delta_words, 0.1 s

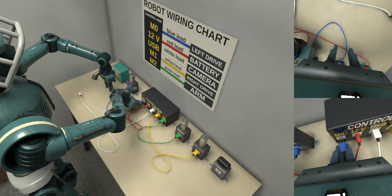R -54 908 887, 56 71 43, 60 0 -80, 17. L -237 823 936, -1 100 0, -60 -1 80, 34. Base. Camera 954, 0 70 72, 100 0 0

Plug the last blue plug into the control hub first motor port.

R right 4 away 3 tipaway 0 close 17 L right 0 tipaway 0 B500500500
